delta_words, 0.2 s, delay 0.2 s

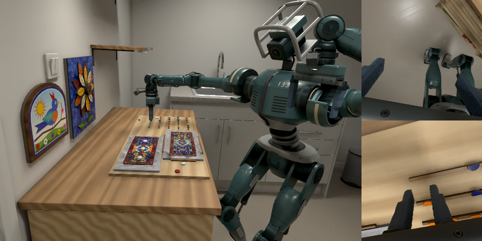R -146 379 1276, 1 100 -1, -2 1 100, 26. L 373 142 647, 0 100 0, -55 0 84, 110. Base. Camera 449, 2 29 96, 100 -5 0

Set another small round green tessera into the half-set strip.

R left 61 down 8 away 82 tipaway 0 L right 0 B500500500
